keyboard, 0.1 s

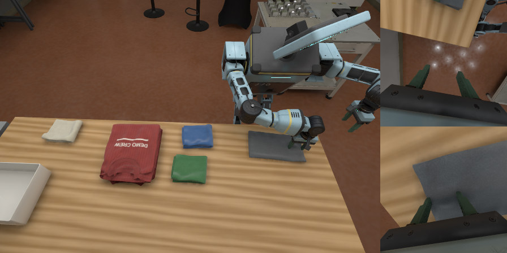R 588 961 559, 0 100 1, -99 0 13, 60. L 812 819 611, -1 100 -1, 6 1 100, 66. Base. Camera 981, -1 81 59, 100 1 0

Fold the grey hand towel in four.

R> a2 f1 x10
